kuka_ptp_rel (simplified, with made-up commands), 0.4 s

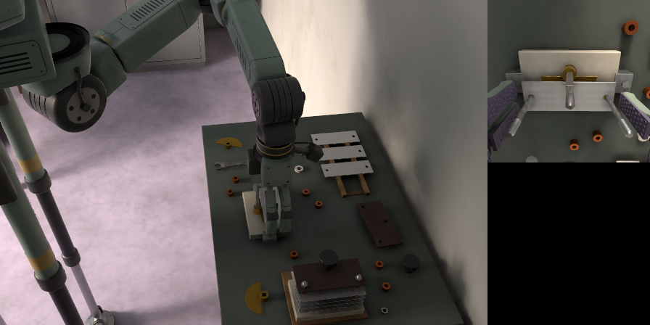R joints -28 106 89 126 77 81 -83, 539 -226 810, 0 0 -100, 25 97 0, 112. Torso joints 584. Base. Camera 260 -808 1528, 26 68 -69, 93 -36 -1

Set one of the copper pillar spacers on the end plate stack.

PTP_REL {A1 -0.47, A2 1.93, A3 -3.70, A4 -0.97, A5 -3.75, A6 2.04, A7 0.83}
